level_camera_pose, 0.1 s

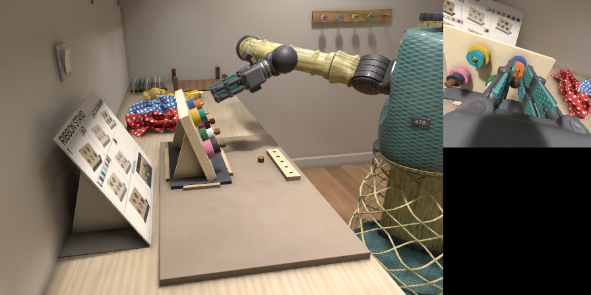R -16 251 1092, -90 40 -14, -16 0 99, 19. Base. Camera 1262, -1 37 93, 100 2 0
R496563523410540486484500599019 B500500500

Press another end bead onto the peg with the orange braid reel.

R493562523407535485484500599000
